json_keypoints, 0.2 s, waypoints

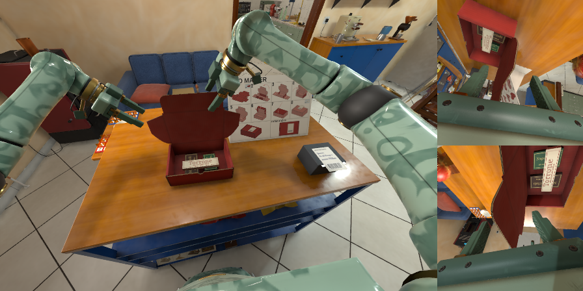R 589 -50 285, 29 44 -85, -95 0 -32, 77. L 598 199 228, 6 -65 -76, 99 14 -4, 76. Base. Head -9 47. Camera 138 -8 533, 68 -11 -73, -15 -99 0
{"right": {"points": [554.8, -103.1, 387.4, 635.3, -49.9, 301.0, 543.0, -50.4, 269.8]}, "left": {"points": [591.1, 276.6, 318.7, 646.1, 205.5, 225.7, 550.9, 191.8, 229.8]}, "base": [0.0, 0.0, 0.000], "head": [-0.151, 0.817]}

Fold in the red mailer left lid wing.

{"right": {"points": [555.5, -93.7, 365.0, 629.5, -42.6, 277.2, 559.5, -42.7, 250.2]}, "left": {"points": [592.3, 252.9, 295.2, 640.3, 181.0, 202.8, 560.9, 169.4, 205.5]}, "base": [-0.1, 0.3, 0.000]}
